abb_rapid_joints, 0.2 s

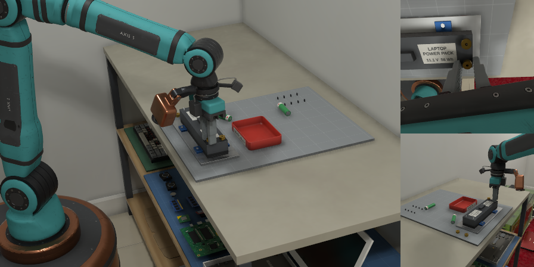R joints 22 2 107 0 71 132, 616 -227 74, 0 0 -100, 43 -90 0, 22. Camera 541 -1786 898, 3 89 -46, 100 -7 -7
MoveAbsJ [22.2,1.7,107.1,-0.1,71.1,132.1], vmax, fine, tool0;
g_MoveTo 21.8;

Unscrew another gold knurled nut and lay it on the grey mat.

MoveAbsJ [22.2,1.7,107.0,-0.1,71.3,158.6], vmax, fine, tool0;
g_MoveTo 0.0;
